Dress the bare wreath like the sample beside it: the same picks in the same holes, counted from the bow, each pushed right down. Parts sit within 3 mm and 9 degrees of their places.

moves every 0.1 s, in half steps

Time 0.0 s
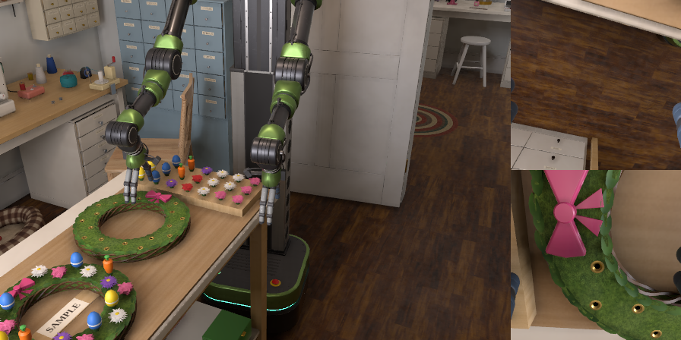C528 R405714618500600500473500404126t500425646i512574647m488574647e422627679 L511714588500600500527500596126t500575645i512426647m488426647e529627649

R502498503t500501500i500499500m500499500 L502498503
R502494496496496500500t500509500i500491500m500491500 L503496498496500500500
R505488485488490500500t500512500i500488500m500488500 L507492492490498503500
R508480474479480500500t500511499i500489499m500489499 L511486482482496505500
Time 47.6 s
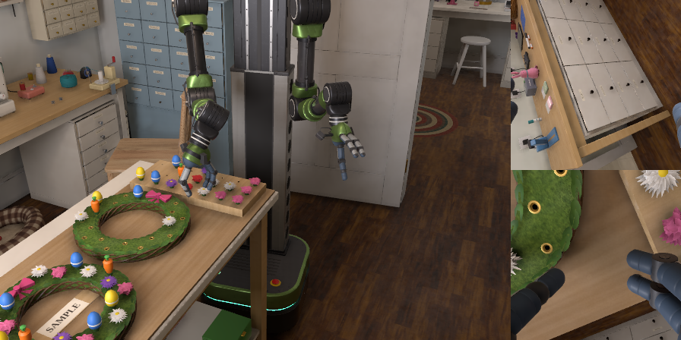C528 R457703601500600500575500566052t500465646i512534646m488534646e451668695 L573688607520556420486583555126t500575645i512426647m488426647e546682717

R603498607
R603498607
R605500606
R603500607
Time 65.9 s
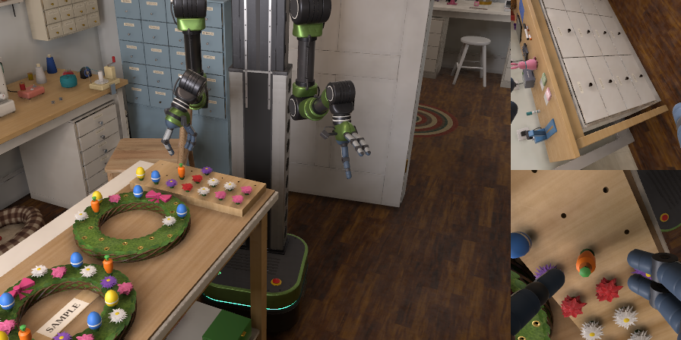C528 R434698659500600500575499566052t500465645i512534647m488534647e439682747 L580688612525557421483582554126t500575645i512426647m488426647e546682720

B496489558
B496487567
B496486573
B496486577
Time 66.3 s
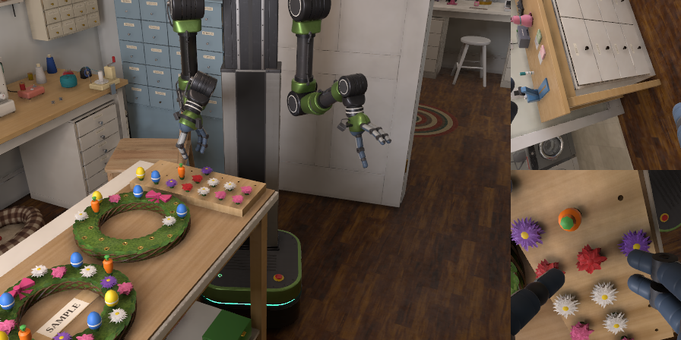C528 R447698652500600500561500579052t500465645i512534647m488534647e435681739 L599688632539556427473583550126t500575645i512426647m488426647e546682732

B496486576
B496486573
B496487567
B497489558
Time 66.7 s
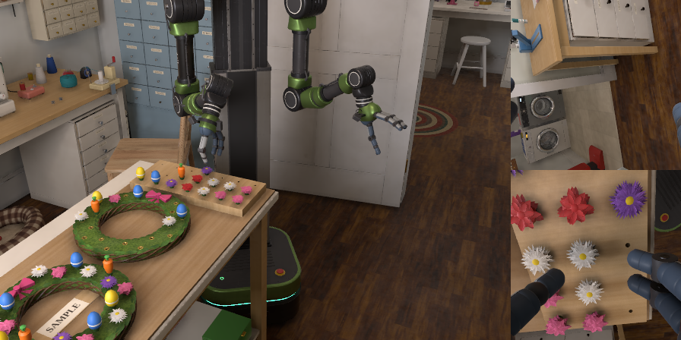C528 R461698646500600501545499589052t500465645i512534647m488534647e433682728 L614688656552556436464583544126t500575645i512426647m488426647e543682745

B498492547
B498494533
B498497519
hold
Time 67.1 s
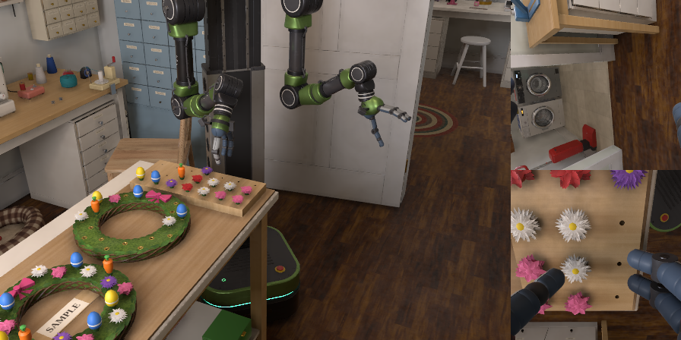C528 R471698644500600501534499594052t500465645i512534647m488534647e433682723 L621688673559556443459583539126t500575645i512426647m488426647e540682751

hold
hold
hold
hold
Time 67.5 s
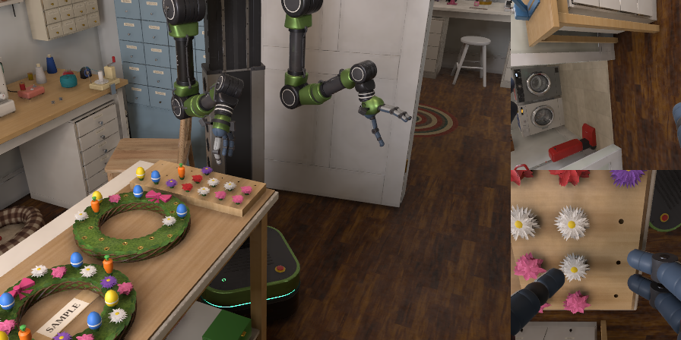C528 R472698644500600501534500594052t500465645i512534647m488534647e433682723 L622688673560556443459583539126t500575645i512426647m488426647e540682751

R505498486500502500500
R513500471498504500500
R522506453498508500500
R526518445498510500500
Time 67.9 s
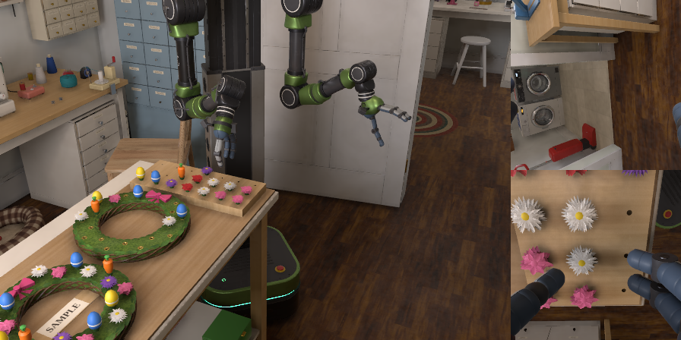C528 R474699639500600500536500593052t500465645i512534647m488534647e436682720 L622688674560556443459583539126t500575645i512426647m488426647e540682751

R524532451500510500500
R519542463500508500500
R511536478500506500500
hold
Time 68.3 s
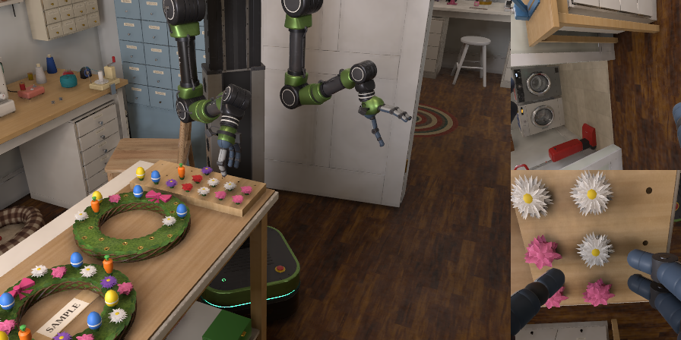C528 R477704634500600500540500592052t500465645i512534647m488534647e439682715 L622688673560556443459583539126t500575645i512426647m488426647e540682751

hold
hold
hold
R500534500t500504500i500496500m500496500
R500566500t500505500i500495500m500495500
